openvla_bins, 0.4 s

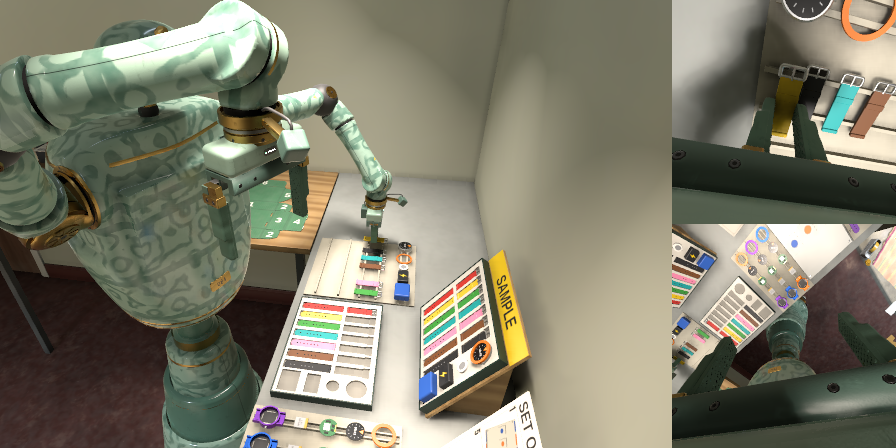R -87 2 550, 3 85 53, -64 43 -64, 110. L 127 42 1452, 1 84 55, -17 54 -82, 21. Base. Camera 885, -1 -84 -55

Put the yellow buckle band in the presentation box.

128 128 128 128 128 128 255 115 145 60 128 128 128 26 128 128 128
